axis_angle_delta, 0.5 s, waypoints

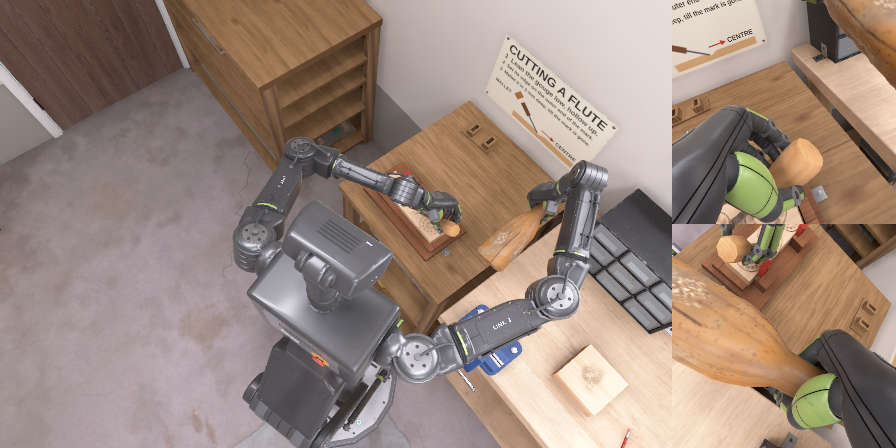R 581 -302 1090, -12 -39 -91, 22 88 -41, 0, tips 15 46 120, 22 50 125, 4 43 123, -12 47 122, -27 49 109. L 470 -99 995, -12 -39 -91, -92 38 -4, 32, tips 15 -21 124, 22 -69 125, 4 -68 125, -13 -63 121, -27 -63 109. Base. Camera -173 -203 2278, 33 26 -91, 59 -81 -2

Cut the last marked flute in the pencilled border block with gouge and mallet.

right position: -0.1 0.0 0.2; rotation: 0.38 0.92 -0.01 1.0; thumb: 0.8 3.6 -2.4; index: -0.5 -3.4 -2.1; middle: 0.2 -1.0 -0.6; ring: 0.0 0.0 0.0; little: 0.0 0.1 0.0
left position: 0.4 0.0 -0.6; rotation: -0.01 0.25 0.97 1.3; gripper: 1.7; thumb: 0.2 -3.7 -1.4; index: -0.1 2.3 -0.8; middle: 0.1 1.1 -0.4; ring: 0.0 0.4 -0.2; little: 0.0 0.0 0.0
base: 0.0 0.0 0.0
